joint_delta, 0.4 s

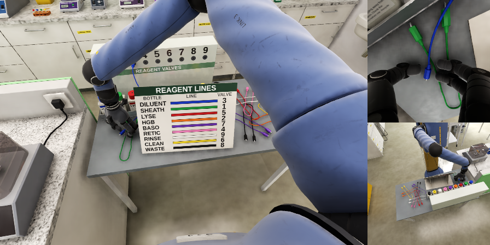R joints 102 1 -126 93 -54 11 -51, 718 136 804, -1 0 -100, -61 -79 0, 30, tips 0 -27 159, 15 26 160, -15 26 159. Torso joints 697. Base. Camera 132 -22 1508, 62 -16 -77, -25 -97 0

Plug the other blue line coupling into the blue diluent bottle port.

R500502500504501496502491t500505500i500495500m500498501 B500500500
